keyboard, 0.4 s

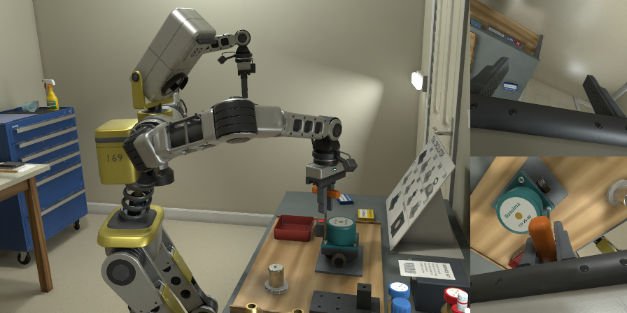R 217 437 1110, 0 100 0, -72 0 -70, 17. L 28 211 1773, 0 100 0, 0 0 100, 110. Base. Camera 615, -1 25 97, 100 4 0

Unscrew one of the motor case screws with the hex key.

R> f4 e37 x17
